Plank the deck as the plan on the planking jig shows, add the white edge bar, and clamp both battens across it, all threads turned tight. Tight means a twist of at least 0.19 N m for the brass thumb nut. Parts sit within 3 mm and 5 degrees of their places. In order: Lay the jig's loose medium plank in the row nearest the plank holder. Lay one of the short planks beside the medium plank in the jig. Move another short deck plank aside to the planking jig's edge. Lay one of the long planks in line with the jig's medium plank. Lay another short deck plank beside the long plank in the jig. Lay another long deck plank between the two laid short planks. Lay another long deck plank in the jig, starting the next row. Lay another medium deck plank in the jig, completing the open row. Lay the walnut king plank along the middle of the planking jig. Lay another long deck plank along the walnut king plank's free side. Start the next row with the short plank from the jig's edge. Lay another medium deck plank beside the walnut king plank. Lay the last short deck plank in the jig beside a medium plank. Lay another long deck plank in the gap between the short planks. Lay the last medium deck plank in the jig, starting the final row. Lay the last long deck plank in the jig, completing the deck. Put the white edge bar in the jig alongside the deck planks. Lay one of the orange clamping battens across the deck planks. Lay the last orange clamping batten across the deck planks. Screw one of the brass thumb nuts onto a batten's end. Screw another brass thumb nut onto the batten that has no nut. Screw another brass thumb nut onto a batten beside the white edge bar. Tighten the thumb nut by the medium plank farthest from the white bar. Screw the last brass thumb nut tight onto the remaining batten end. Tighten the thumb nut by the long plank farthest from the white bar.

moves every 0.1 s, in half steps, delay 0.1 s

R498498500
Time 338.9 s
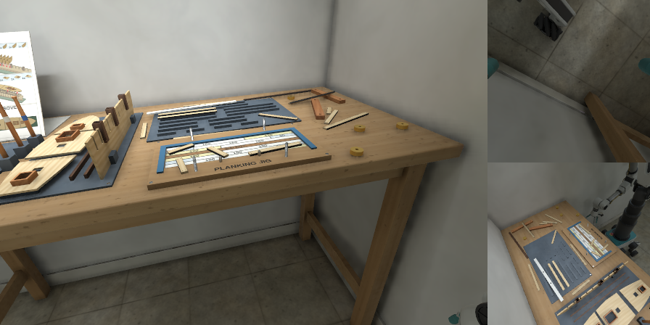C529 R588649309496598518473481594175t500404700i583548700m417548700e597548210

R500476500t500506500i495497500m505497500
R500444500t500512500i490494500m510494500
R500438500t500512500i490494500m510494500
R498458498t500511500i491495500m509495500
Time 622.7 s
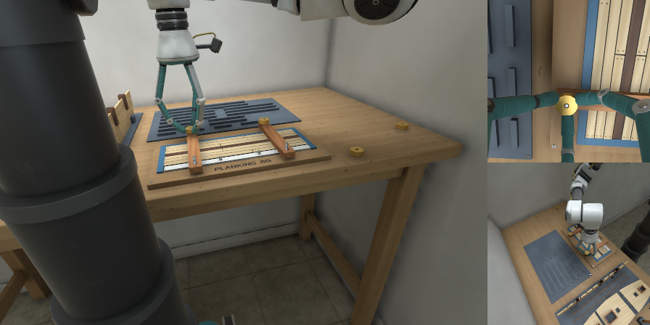C529 R464551386500600500456500410020t500481698i513507699m486506699e548487357

R498498502500638500500e502498502
R500496502500638500500e499506492
R500496502500638500500
R500498500500630500500
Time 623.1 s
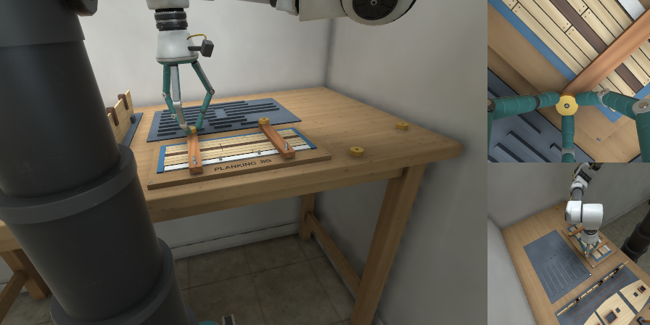C529 R464551387500600500404500472020t500482698i513507699m487507699e547489356

R500498500500590500500
R500498498500546498500
hold
Ri488490495
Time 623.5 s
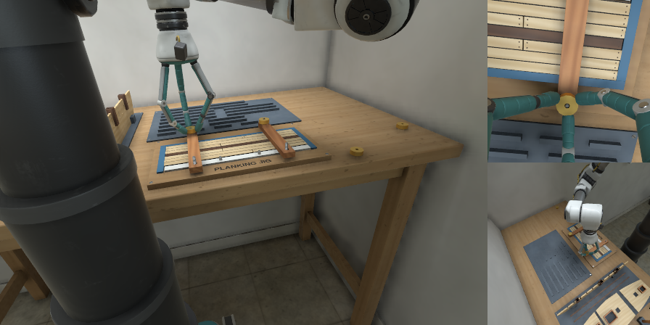C529 R464551387500600500402500522020t500482698i513507699m487507699e545492351

R500496498500500500500
hold
hold
Rt500508498i490493496m510492496
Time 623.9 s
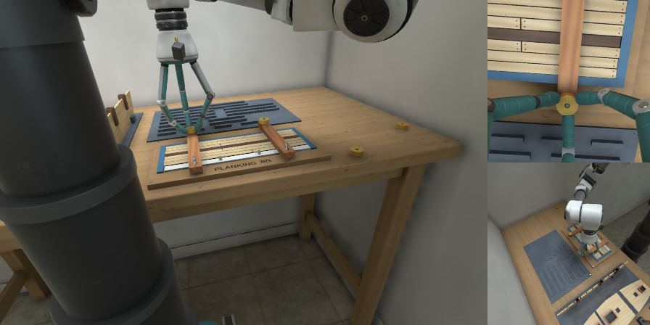C529 R464551387500600500403500523020t500482698i514507699m487508699e545492351

Rt500503499i497498499m503497499
Rt500499500i501500500m499500500
Rt500499500i501500500m499500500
Rt500498500i501500500m498500500
Rt500497500i502500500m498500500
Rt500497500i503501500m497501500
Rt500499500
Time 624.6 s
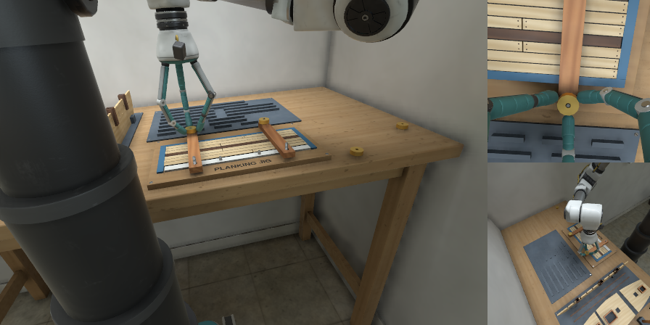C529 R464551387500600500403500523028t500478699i517509700m483509700e545492351

Ri503503500m496502500
Rt500500501m497502500
Rt500499501i502502500m498502500
hold
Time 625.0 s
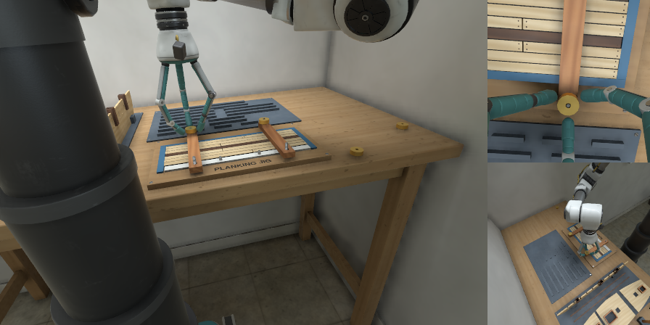C529 R464551387500600500403500523034t500477699i520512700m480511700e545492351

R498498498500492500500t500499500
R501498496500454500500
R503498496500410500500
R503498496500380500500
R502498498500368500500
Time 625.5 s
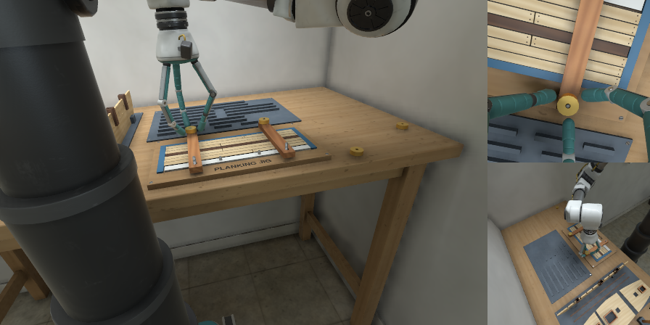C529 R465551387500600500401500489035t500476699i521512700m480512700e548488357

R500498498500366500500
R498498498500364500500
R498498498500364500500
R498498498500364500500
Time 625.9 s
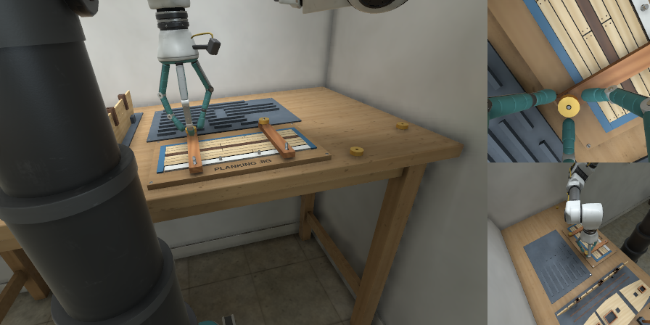C529 R465551387500600500440500420035t500476699i521512700m480512700e551480366

R498498498500366500500
R498498498500366500500
R498498498500364500500
R498498498498364500500
